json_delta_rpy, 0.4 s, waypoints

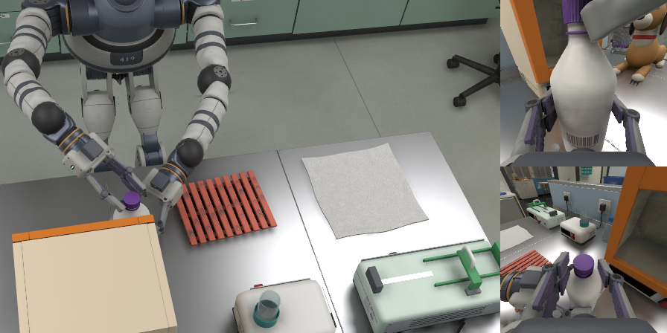R 721 -99 213, 67 61 -44, 67 -74 0, 48. L 732 -91 99, 68 -70 -21, -72 -69 0, 79. Camera 1680 -242 1512, -59 25 -77, 25 96 12

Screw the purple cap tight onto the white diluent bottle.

{"right": {"position": {"x": 0.1, "y": -0.1, "z": 0.0}, "rotation": {"roll": 0.0, "pitch": 0.0, "yaw": -0.1}, "grip": 0.07}, "left": {"position": {"x": 0.1, "y": 0.0, "z": -0.1}, "rotation": {"roll": 0.2, "pitch": 0.2, "yaw": -0.1}, "grip": 0.58}}
